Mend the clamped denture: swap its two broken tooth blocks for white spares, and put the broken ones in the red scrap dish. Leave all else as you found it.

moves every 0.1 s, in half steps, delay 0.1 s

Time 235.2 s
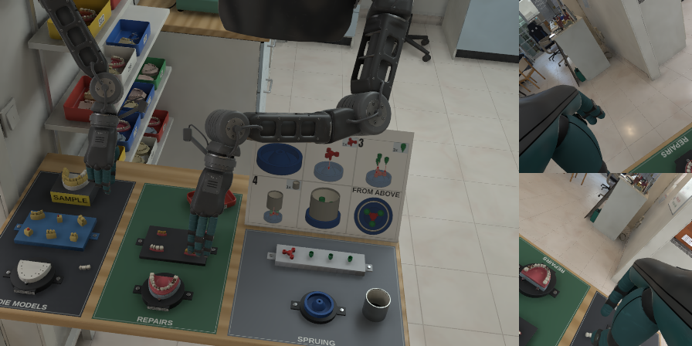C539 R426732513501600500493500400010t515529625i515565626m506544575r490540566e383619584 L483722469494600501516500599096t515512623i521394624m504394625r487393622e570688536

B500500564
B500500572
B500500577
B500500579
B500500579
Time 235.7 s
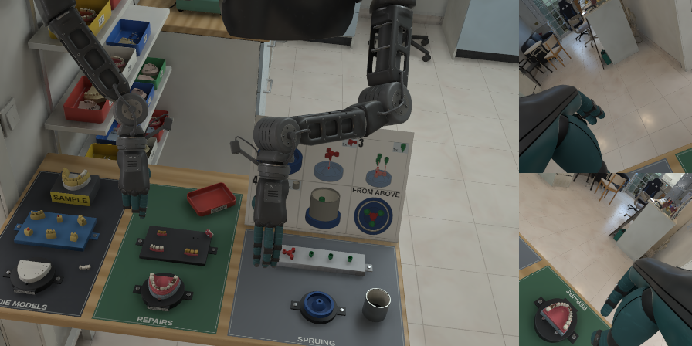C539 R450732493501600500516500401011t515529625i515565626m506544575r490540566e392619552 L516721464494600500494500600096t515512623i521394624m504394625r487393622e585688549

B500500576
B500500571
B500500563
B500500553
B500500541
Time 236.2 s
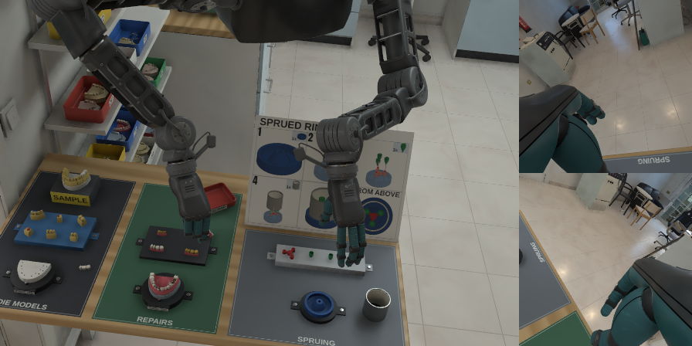C539 R483732478500600500541500409011t515529625i515565626m506544575r490540566e411619520 L554721467494600498468500595096t515512623i521394624m504394625r487393622e599688567

B500500527
B500500513
hold
hold
hold
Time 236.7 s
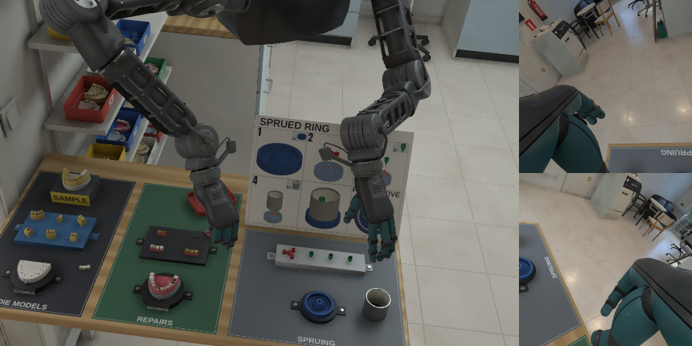C539 R494732475501600500549500413011t515529625i515565626m506544575r490540566e419619510 L566722470494600498460500592096t515512623i521394624m504394625r487393622e602688574

hold
R496504499501504498500
R488510499500510497500
R474518499499520494500
R464524499499528492500
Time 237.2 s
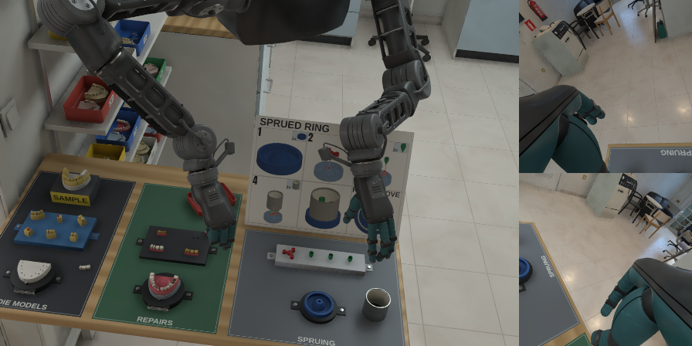C539 R492734475502600500545499411011t515529625i515565626m506544575r490540566e418621512 L566722470495600498460500592096t515512623i521394624m504394625r487393622e602688573

R458530500500534490500
R456534500499538487500
R454536499499538487500
R452534498499538487500
R452534498498538489500
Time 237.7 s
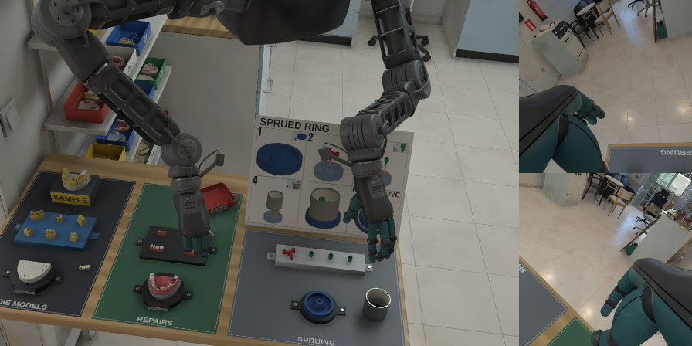C539 R482742474512599497515495401011t515529625i515565626m506544575r490540566e409632520 L566722470494600498460500592096t515512623i521394624m504394625r487393622e602688573

R454534499498540489500
R454536499501540488500
R454534499501538488500
R454534499498538489500
R454534499498538489500
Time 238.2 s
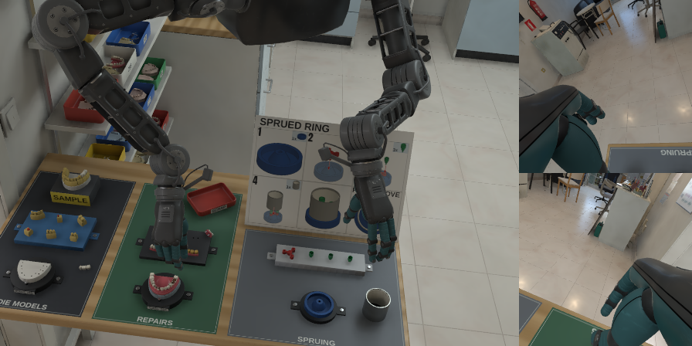C539 R470750474521597491480495402011t515529625i515565626m506544575r490540566e407638524 L566722470494600498460500592096t515512623i521394624m504394625r487393622e602688573

R454536499499540487500
R455532497501538488500
R458532500500536490500
R461528499499532492500e490532527
R473522500500524493500e494528523
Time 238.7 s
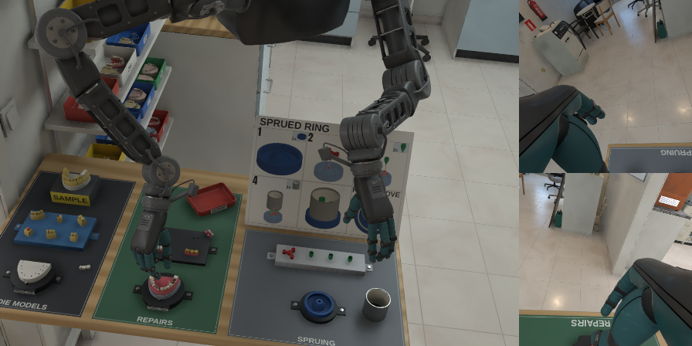C539 R459759473526595483449498414011t515529625i515565626m506544575r490540566e405646529 L566721470494600498460500592096t515512623i521394624m504394625r487393622e602688573

R481514499501516496500
R492506497500508497500
hold
hold
hold
R502502501t500504499i500496499m500500499
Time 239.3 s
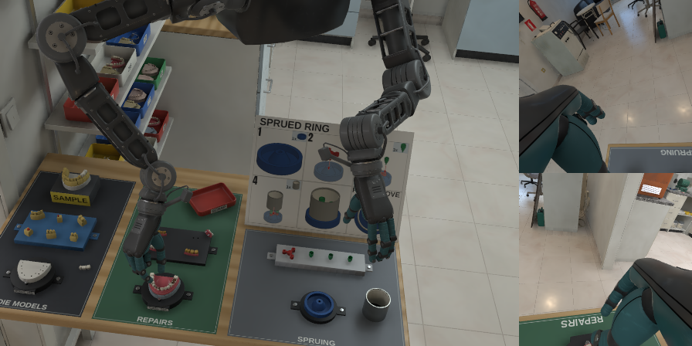C539 R456761473528594480440500420011t515529625i515565626m506544575r490540566e404650532 L566722470495600498460500592096t515512623i521394624m504394625r487393622e602688573

R500506503t501513496i501487496m500500497r500500498
R498516503t501506499i501495499m500500499r501500500
R498522503t502512496i502490496m500500498r500500498
R498528506t502518493i503483493m500500497r500500497
R500530507t499497501i499503501m500500501r500500501
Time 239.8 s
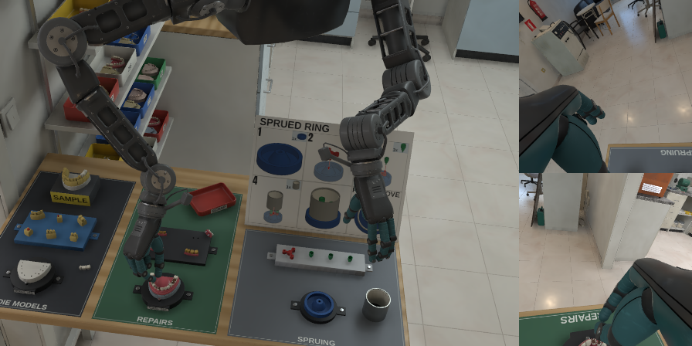C539 R455765474527594480440500420000t516541621i517553622m506544572r490540564e404653534 L566722470495600498460500592096t515512623i521394624m504394625r487393622e602688573

R501532506t499496502i499504502m500500498r500501498
R499532504t499491503i498508503m500500502r500500503
R498528506498500499500i499506502m500500502
R498524506
R498518503
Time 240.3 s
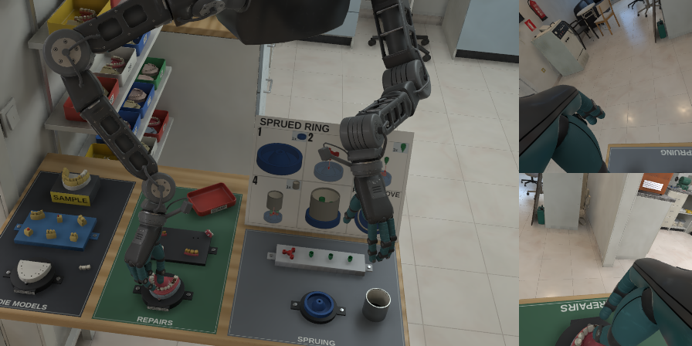C539 R455772475528594479440500420003t515533624i516560625m506544573r490540566e404662540 L566722470495600498460500592096t515512623i521394624m504394625r487393622e602688573

R499512502m500500501
hold
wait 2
Rt499504500i500496500
hold
Rt500504500i501496500
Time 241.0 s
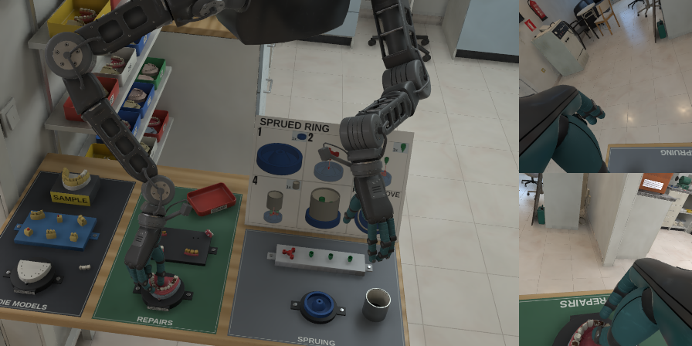C539 R455774475528594479440500420004t515533624i516561625m506544575r490540566e405664541 L566722470495600498460500592096t515512623i521394624m504394625r487393622e602688573

R500502500t500504500i501495500
Rt500501499i500498499
Rt500505498i501495498m500500497r500500497
hold
Ri501495499m500500497r500500497
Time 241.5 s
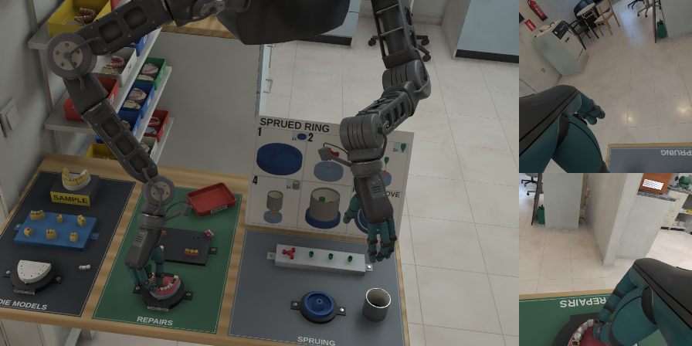C539 R455775476528594479440500420000t515537624i516557625m506544573r490540564e405665542 L566722470495600498460500592096t515512623i521394624m504394625r487393622e602688573

Rt500504499i500496499m500500497r500500497
Rm500500497
Rm500500497r500501498
hold
R500498500
R500496500
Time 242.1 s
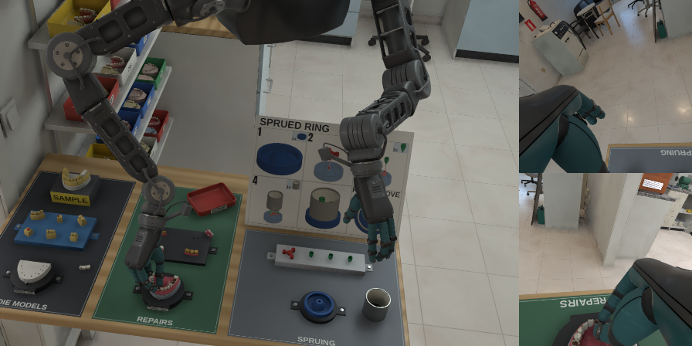C539 R455774475528594479440500420000t515537624i516557625m507544568r490541560e405665542 L566722470495600498460500592096t515512623i521394624m504394625r487393622e602688573

R500492500
R500486500
R500478500
R502470501500498500500
R505470511499494502500
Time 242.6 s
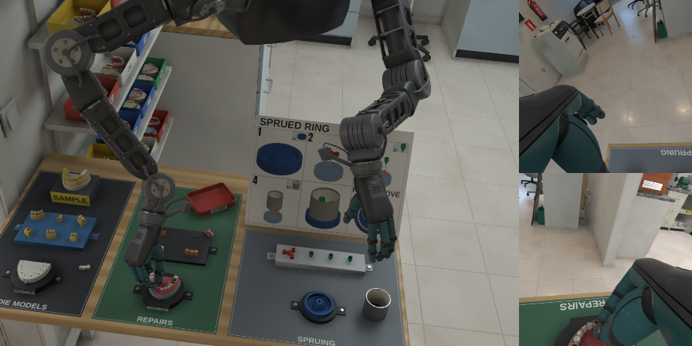C539 R455772476528594479440500420000t515537624i516557625m507544568r490541560e404662540 L566722470495600498460500592096t515512623i521394624m504394625r487393622e602688573

R509474529498490503500
R518488554494482505500e495478494
R525502579493474507500
R532510596490468507500
R535510606489464509500
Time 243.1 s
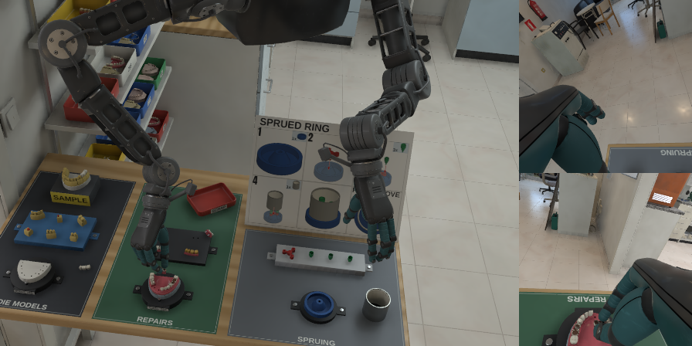C539 R458767483527594479448496414000t515537624i516557625m507544568r490541560e403655538 L566722470494600498460500592096t515512623i521394624m504394625r487393622e602689573

R537510610489462509500
R535510609489462509500
R537510607489464509500
R535510609489464509500
R535510609490464507500
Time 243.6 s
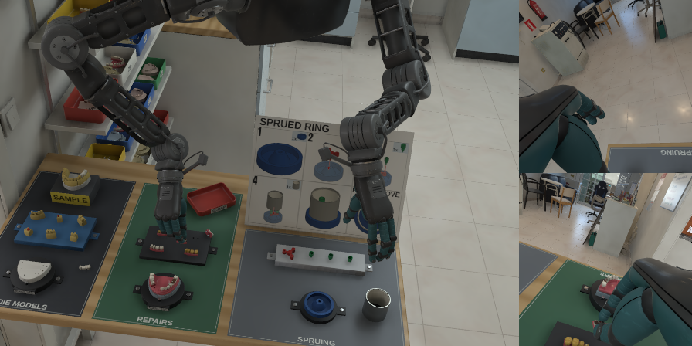C539 R468769512525594478481482403000t515537624i516557625m507544568r490541560e401661549 L566721470494600498460500592096t515512623i521394624m504394625r487393622e602688573

R534510608490462507500
R535510606489462509500t501505499i501495498e505526538
R537510607489462509500m500500499r500500499
R537508607489462509500
R534508608491464509500
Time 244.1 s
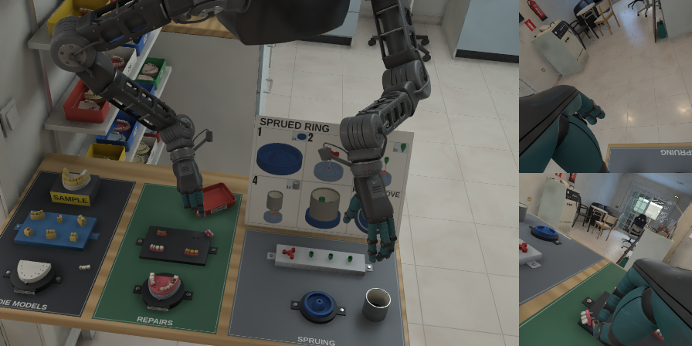C539 R477772540524594476515472405000t515537624i516556625m507544568r490541560e402668560 L566721470495600498460500592096t515512623i521394624m504394625r487393622e602688573

R531508601491466509500m500500499
R529508590491470506500i500497499
R522506565492476504500t501504499
R514504542496484502500m500500501
R504502518r500500501
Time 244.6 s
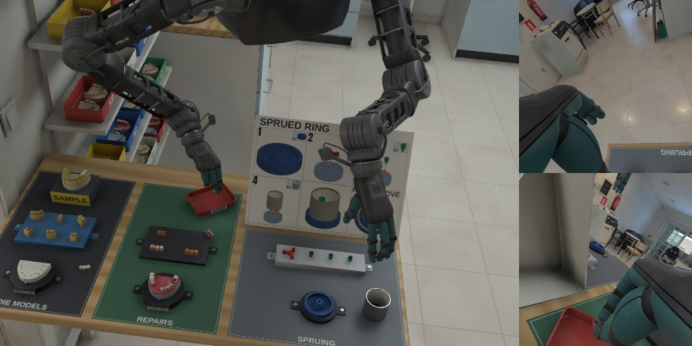C539 R486774563524594475542467416000t515537624i516557625m507544567r490541559e404673570 L566722470495600498460500592096t515512623i521394624m504394625r487393622e602688573

hold
hold
hold
R500506500
R500514500
R500524500
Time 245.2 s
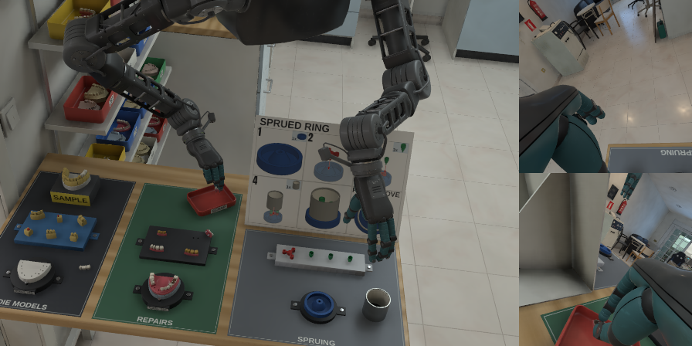C539 R486774566525594475545466417000t516537624i516557625m507544567r490541560e404674571 L566722470495600498460500592096t515512623i521394624m504394625r487393622e602688573

R498530499500500503500
R498526499
R500518500
R499510502
hold
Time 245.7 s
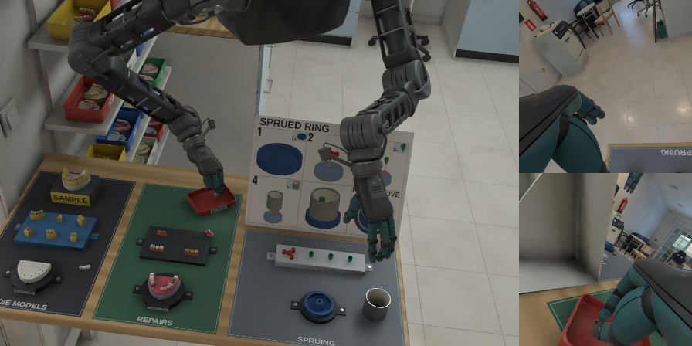C539 R486780566524594476545467417000t516537624i516557625m507544567r490541560e407677573 L566722470495600498460500592096t515512623i521394624m504394625r487393622e602688573

hold
hold
Rt500502500i500498500
Rt499500500i500499500
Rt500498500i500502500
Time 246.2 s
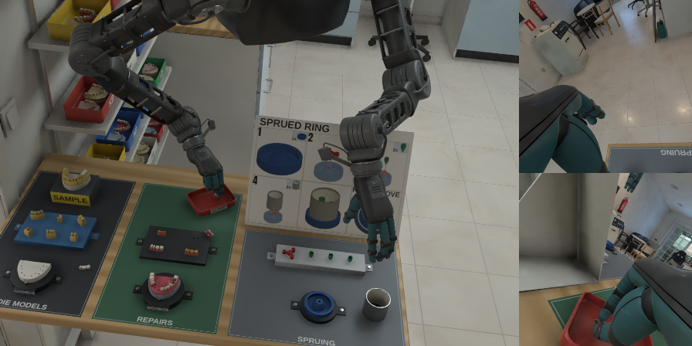C539 R486781566524594476545467417000t516537624i516557625m507544567r490541560e407677573 L566722470495600498460500592096t515512623i521394624m504394625r487393622e602688573

Rt500496500i499504500
Rt500492500i499508500m500500502r500500501
Rr500499503
Rt500496500m500500502r500499504
Rm500500502r500499504
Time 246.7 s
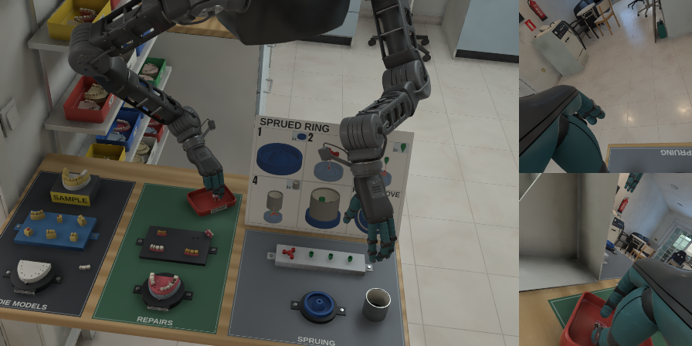C539 R486781566524594476545467417010t515529625i515564625m507544569r490541562e407677573 L566722470495600498460500592096t515512623i521394624m504394625r487393622e602688573

Rm500500502
Rm500500502
R500492500m499500502
R500480500
R500472500m500500502
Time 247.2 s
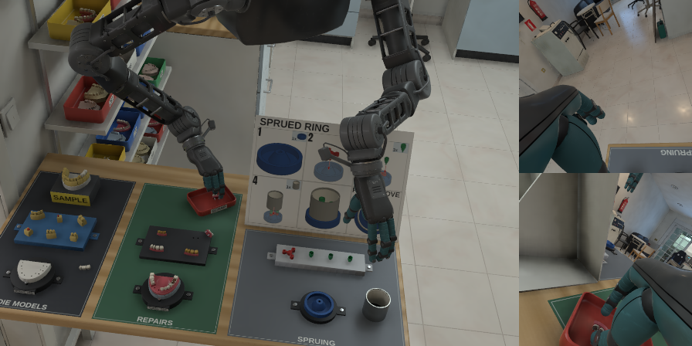C539 R486780566524594476545467417012t515528625i515566625m506544572r490540566e407677573 L566722470495600498460500592096t515512623i521394624m504394625r487393622e602688573

R498470499
R501476498
R500488500
hold
hold
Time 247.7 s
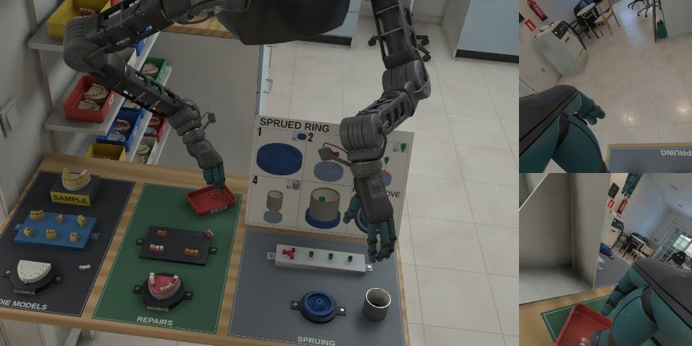C539 R486774565524594476545467417012t515528625i515566625m507544574r490540566e404674571 L566722470494600498460500592096t515512623i521394624m504394625r487393622e602688573

Rt500499500i500502500
Rt500491502i499512502
Rt499477502i499526502
Rt500467499i500530499
Rt500470497i501525496
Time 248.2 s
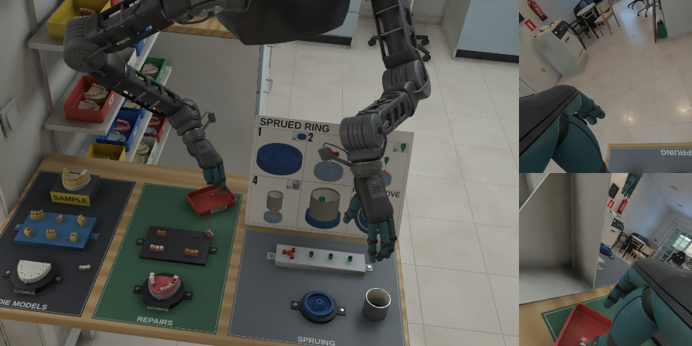C539 R486774566524594476545467417038t514512627i514587628m507544574r490540566e404674571 L566722470495600498460500592096t515512623i521394624m504394625r487393622e602688573

Ri501514496
hold
hold
Ri500503499
hold
R500494500t500515502i500490501
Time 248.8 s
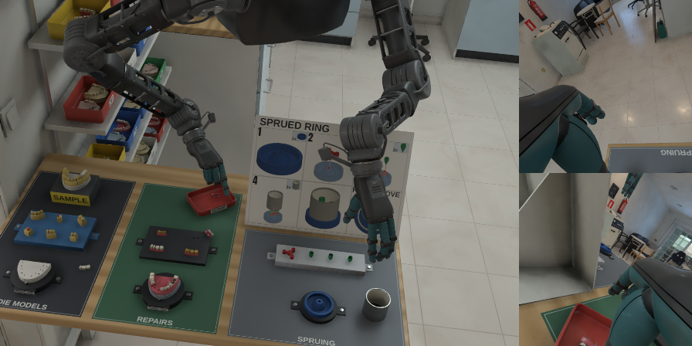C539 R486774566524594476545467417071t515488623i515603624m506544574r490540566e404674571 L566722470495600498460500592096t515512623i521394624m504394625r487393622e602688573

R501480498t501518499i500488501
R500472490500500503500t500516495i500488498
R497478473501498508500t500511488i500490490
R496492450501496516500t501510485i501487482
R496506423501494526500t501511489i501489486
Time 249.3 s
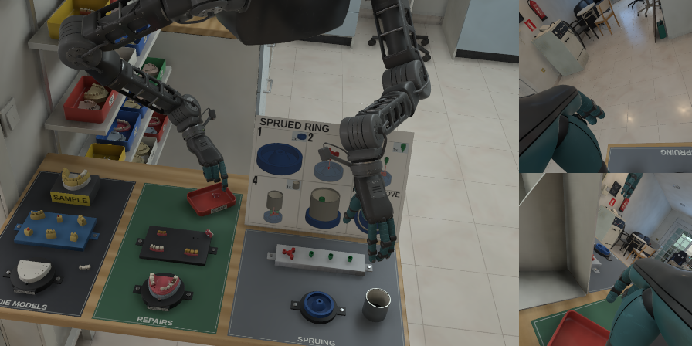C539 R486770562520595477547470417038t515511615i515584619m506544574r490540566e403671568 L566722470495600498460500592096t515512623i521394624m504394625r487393622e602688573

R497516404503494534500t500506494
R496520392505494538500i500497499
R495520393505494538500t500501499i500498499
R494520398505492538500t500504499i500497499m500500498r500501498e514510449
R496522413504494532500t500501500i500499500m500499500r500500501
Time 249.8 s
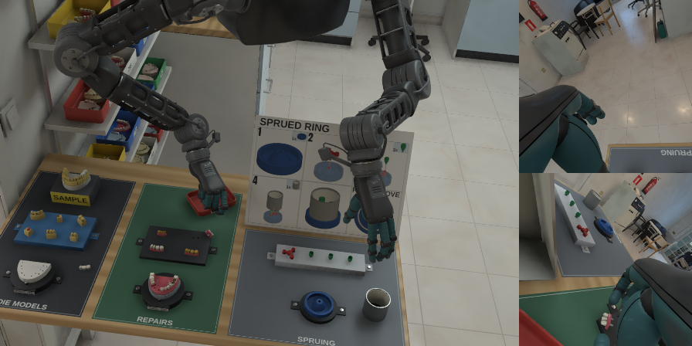C539 R483774538492598481558489419025t516519606i516574607m506544574r490540565e403670558 L566722470495600498460500592096t515512623i521394624m504394625r487393622e602688573

R498526437504496522500t500502500i500497500m500500499r500500499
R499526467502498511500t500499500i500499500m500500501r500500501
R498518486501498506500t501500500i500501500
R498506496
Ri500501500
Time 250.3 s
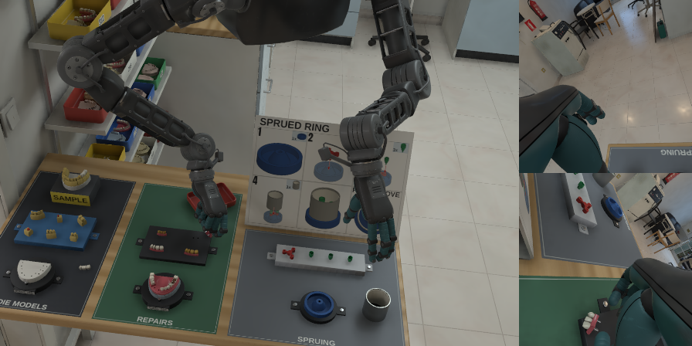C539 R482779527479596483561500421023t516520606i517572607m506544574r490540565e406674552 L566722470495600498460500592096t515512623i521394624m504394625r487393622e602688573

hold
hold
R500502500t500503500i500497500
R500508500t500502500i500498500
R500514500t500502500i500498500
R500520503t500502500i500498500m500500499
